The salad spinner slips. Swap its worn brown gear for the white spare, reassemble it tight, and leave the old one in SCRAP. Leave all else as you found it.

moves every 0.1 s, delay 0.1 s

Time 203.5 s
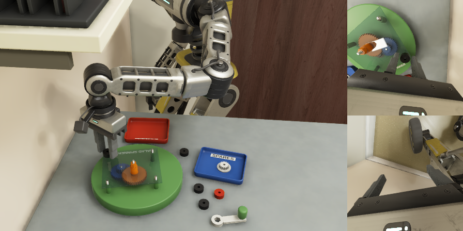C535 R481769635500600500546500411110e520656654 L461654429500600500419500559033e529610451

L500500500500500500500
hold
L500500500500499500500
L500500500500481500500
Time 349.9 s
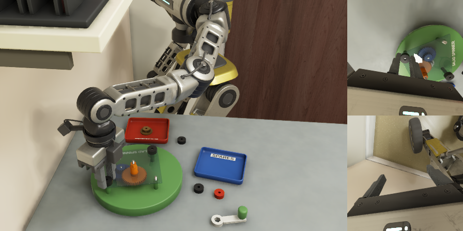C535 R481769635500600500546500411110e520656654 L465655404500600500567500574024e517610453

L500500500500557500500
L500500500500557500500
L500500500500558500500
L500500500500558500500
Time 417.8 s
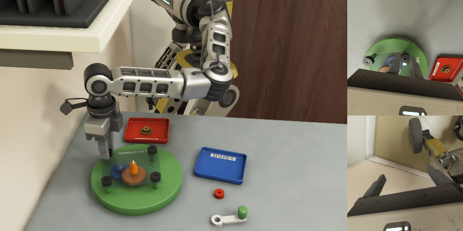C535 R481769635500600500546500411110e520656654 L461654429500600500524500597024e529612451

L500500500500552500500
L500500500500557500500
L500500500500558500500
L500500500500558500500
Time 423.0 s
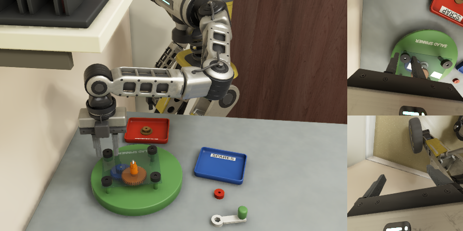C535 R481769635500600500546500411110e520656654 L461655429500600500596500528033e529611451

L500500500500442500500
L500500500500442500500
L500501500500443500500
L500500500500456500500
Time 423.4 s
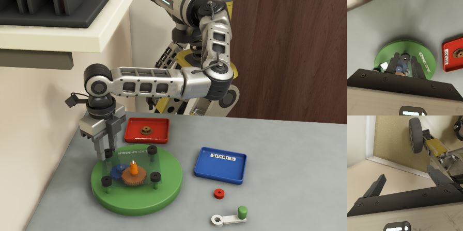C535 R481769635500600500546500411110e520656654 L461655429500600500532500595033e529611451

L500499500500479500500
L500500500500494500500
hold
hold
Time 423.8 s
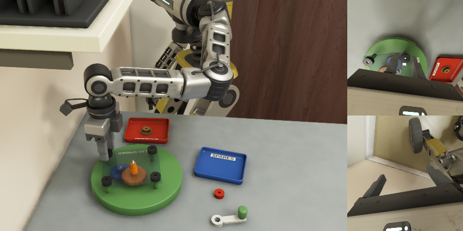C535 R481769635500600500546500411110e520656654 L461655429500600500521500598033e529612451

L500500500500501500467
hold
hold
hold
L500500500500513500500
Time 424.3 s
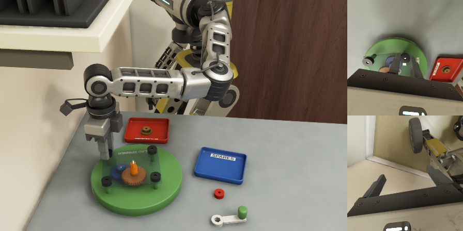C535 R481769635500600500546500411110e520656654 L461655429500600500522500598024e529612451

L500500500500536500500
L500500500500552500500
L500500500500557500500
L500500500500557500500
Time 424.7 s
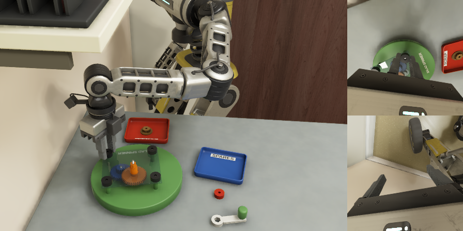C535 R481769635500600500546500411110e520656654 L461655429500600500578500562024e529611451

L500500500500557500500
L500500500500558500500
L500500500500558500500
L500500500500558500500
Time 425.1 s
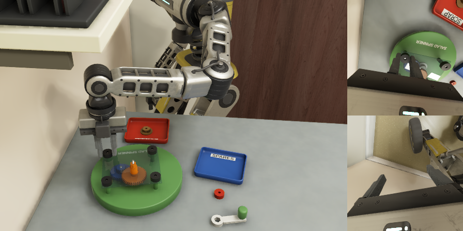C535 R481769635500600500546500411110e520656654 L461655429500600500600500491024e529610451

L500500500500558500500
L500500500500557500500
L500500500500557500500
L500500500500558500500
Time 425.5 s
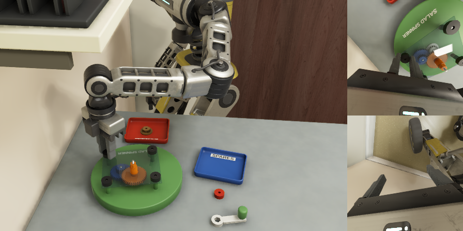C535 R481769635500600500546500411110e520656654 L461655429500600500557500418024e529610451

L500500500500558500500
L500500500500558500500
L500500500500557500500
L500500500500555500500
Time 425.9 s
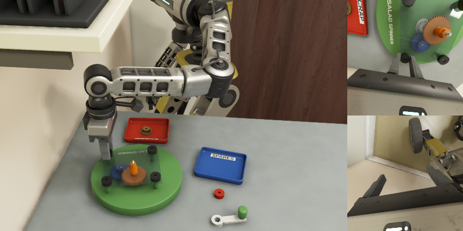C535 R481769635500600500546500411110e520656654 L461655429500600500473500404024e529609451

L500501500500552500500
L500502500500548500500
L500502500500543500500
L500502500500538500500
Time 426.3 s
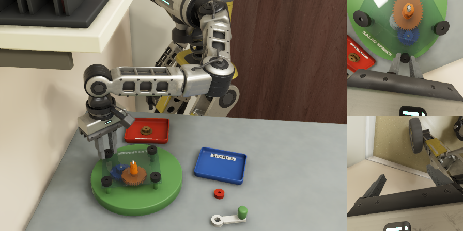C535 R481769635500600500546500411110e520656654 L461655429500600500414500448024e529608451

L500502500500535500500
L500502500500531500500
L500502500500527500500
L500502500500520500500
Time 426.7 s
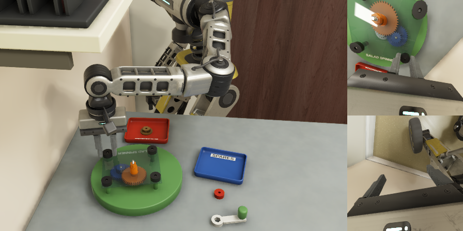C535 R481769635500600500546500411110e520656654 L461655429500600500400500494024e530608451

hold
L500502501500504499500
hold
hold
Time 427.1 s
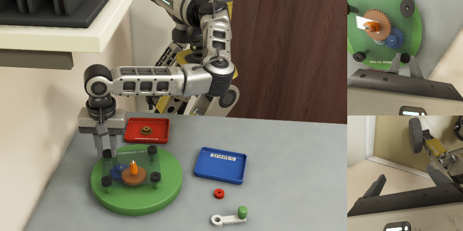C535 R481769635500600500546500411110e520656654 L461655429500600500400500507024e530608451

L500500500500500500500
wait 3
L500500500500500500514
hold
hold
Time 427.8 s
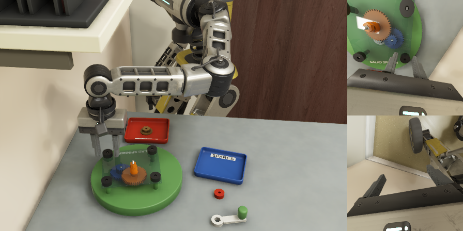C535 R481769635500600500546500411110e520656654 L461655429500600500400500507038e530608451

hold
L500498500
L500492500500501500500
L502482499500497500500
L507471496500486500500
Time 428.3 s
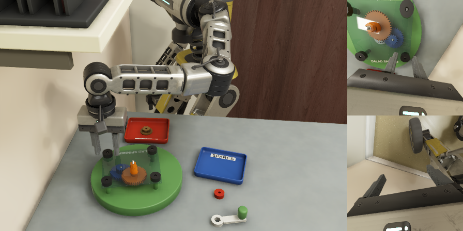C535 R481769635500600500546500411110e520656654 L462651429500600500400500505038e530607450

L518470490500477500500
L533481480500473500500
L545493472500472500500
L549500470501472500500
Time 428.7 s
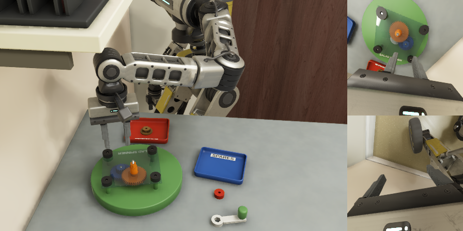C535 R481769635500600500546500411110e520656654 L478642419500600500407500462038e539604450

L548501470500472500500
L548500470500473500500
L549500470500473500500
L549500470500473500500
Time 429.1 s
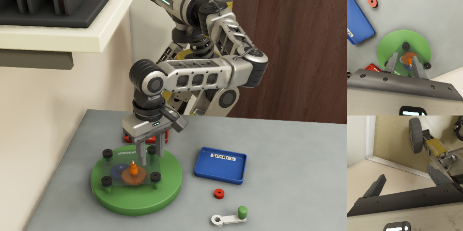C535 R481769635500600500546500411110e520656654 L499642406500600500431500427038e552601452

L548500470500473499500
L548500470500473499500
L548503471500472500500
L546510472499470500500
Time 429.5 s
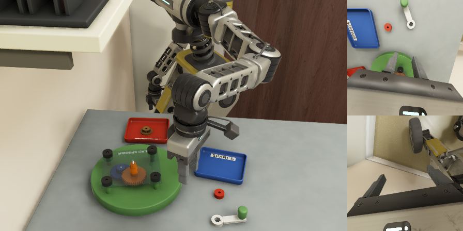C535 R481769635500600500546500411110e520656654 L520643393499600501468500405038e558600453

L539520477499470499500
L523533486500472499500
L510538493500476500500
L503530497499484500500
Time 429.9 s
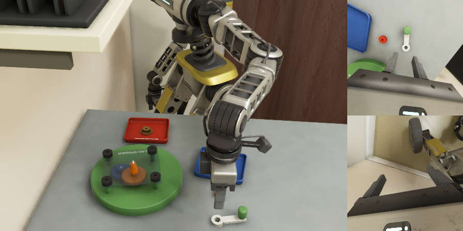C535 R481769635500600500546500411110e520656654 L529656388500600501504501400038e559601453

L500517500499491500500
L500507501
L500502500
hold
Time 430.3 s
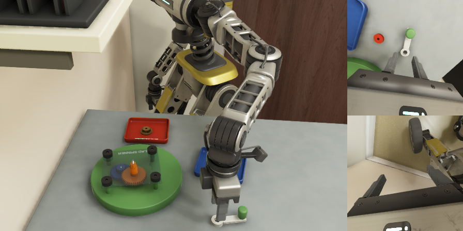C535 R481769635500600500546500411110e520656654 L530660388500600500512500401038e559602454

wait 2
L499504500500500500504
L500509500
L501517501500499500500
L501521501
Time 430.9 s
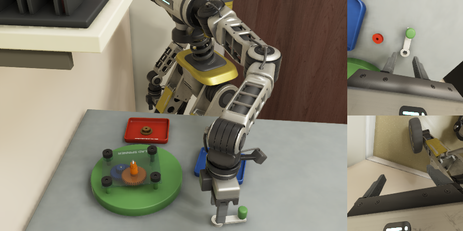C535 R481769635500600500546500411110e520656654 L530663388500600500512500401042e559603454

L500518500
L500512500
L500505500500499500500
L500501500
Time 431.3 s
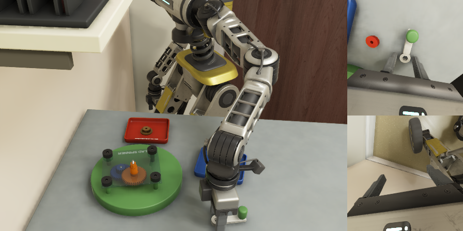C535 R481769635500600500546500411110e520656654 L530670388500600500513500401042e558604453

hold
hold
L500500500500500500460
L500500500500500500460
L500500500500500500469
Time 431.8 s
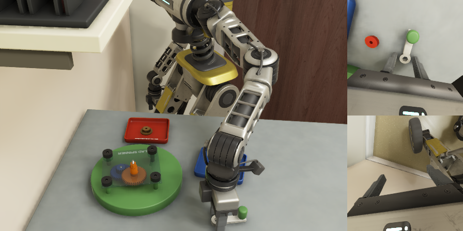C535 R481769635500600500546500411110e520656654 L530670388500600500514500401028e558604453

hold
L500496500
L500490500
L500479500
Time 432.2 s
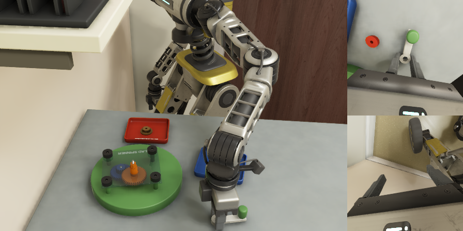C535 R481769635500600500546500411110e520656654 L530668388500600500514500401027e558603453

L500466500
L500456500
L499450500
L493450504
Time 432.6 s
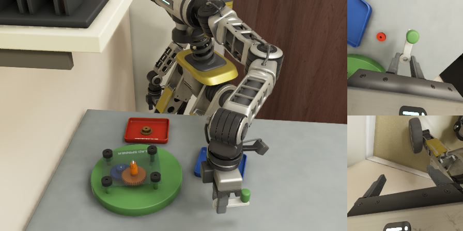C535 R481769635500600500546500411110e520656654 L529650388500600500514500401027e559600454

L481456511501501500500
L468470517
L458486522
L453496525
